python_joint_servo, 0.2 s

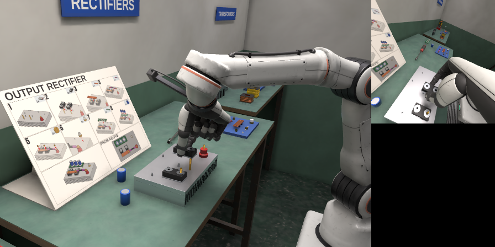R joints -49 13 79 -88 134 86, 506 263 113, 26 -3 -96, 6 -100 4, 12, tips 22 43 176, 22 87 178, 9 64 89, -14 61 79, -31 60 72. Torso joints 256. Base. Camera 155 950 476, 43 -83 -36, -88 -48 6
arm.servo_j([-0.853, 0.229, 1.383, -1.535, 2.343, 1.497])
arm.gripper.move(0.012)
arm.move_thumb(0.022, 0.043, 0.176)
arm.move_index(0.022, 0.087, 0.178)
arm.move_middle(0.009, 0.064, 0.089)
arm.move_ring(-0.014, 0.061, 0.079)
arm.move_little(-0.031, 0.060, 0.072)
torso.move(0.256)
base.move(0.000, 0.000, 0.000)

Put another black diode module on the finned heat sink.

arm.servo_j([-0.852, 0.228, 1.388, -1.529, 2.335, 1.504])
arm.gripper.move(0.000)
arm.move_thumb(0.025, 0.069, 0.168)
arm.move_index(0.026, 0.060, 0.168)
arm.move_ring(-0.014, 0.060, 0.079)
arm.move_little(-0.030, 0.059, 0.071)
